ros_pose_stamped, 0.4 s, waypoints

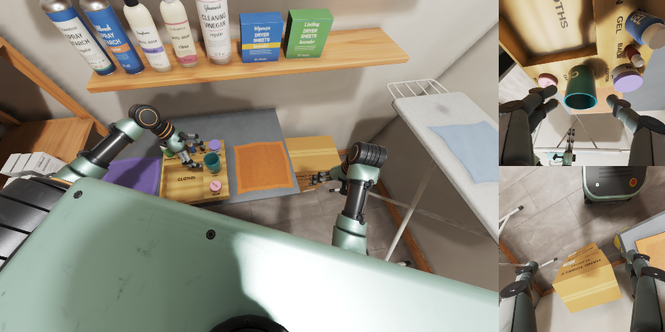R 433 -237 92, 0 0 -100, 0 100 0, 126, tips 0 -75 146, 12 74 147, -12 74 147. L 398 303 150, 7 -48 -87, 99 17 -1, 73, tips 0 46 145, 12 -44 147, -12 -44 147. Base. Camera 114 18 728, 44 12 -89, 26 -97 0
right_pose: {position: {x: 0.4326, y: -0.2368, z: 0.0919}, orientation: {x: -0.002, y: -1.000, z: 0.001, w: 0.001}}
right_gripper: {position: 0.1261}
right_thumb: {thumb_x: 0.0000, thumb_y: -0.0748, thumb_z: 0.1456}
right_index: {index_x: 0.0115, index_y: 0.0736, index_z: 0.1467}
right_middle: {middle_x: -0.0115, middle_y: 0.0736, middle_z: 0.1467}
left_pose: {position: {x: 0.3977, y: 0.3026, z: 0.1501}, orientation: {x: 0.624, y: 0.740, z: -0.165, w: 0.190}}
left_gripper: {position: 0.0726}
left_thumb: {thumb_x: 0.0000, thumb_y: 0.0457, thumb_z: 0.1453}
left_index: {index_x: 0.0115, index_y: -0.0440, index_z: 0.1465}
left_middle: {middle_x: -0.0115, middle_y: -0.0440, middle_z: 0.1468}
base: {forward: 0.0000, left: 0.0000, turn_left: 0.000}

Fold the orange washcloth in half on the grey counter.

right_pose: {position: {x: 0.4441, y: -0.2203, z: 0.0886}, orientation: {x: -0.058, y: -0.998, z: -0.009, w: -0.019}}
right_gripper: {position: 0.1006}
right_thumb: {thumb_x: 0.0000, thumb_y: -0.0591, thumb_z: 0.1450}
right_index: {index_x: 0.0115, index_y: 0.0555, index_z: 0.1462}
right_middle: {middle_x: -0.0115, middle_y: 0.0555, middle_z: 0.1462}
left_pose: {position: {x: 0.4083, y: 0.3044, z: 0.1658}, orientation: {x: 0.482, y: 0.848, z: -0.154, w: 0.156}}
left_gripper: {position: 0.0600}
left_thumb: {thumb_x: 0.0000, thumb_y: 0.0374, thumb_z: 0.1454}
left_index: {index_x: 0.0115, index_y: -0.0367, index_z: 0.1465}
left_middle: {middle_x: -0.0115, middle_y: -0.0372, middle_z: 0.1468}
base: {forward: 0.0001, left: -0.0001, turn_left: 0.000}
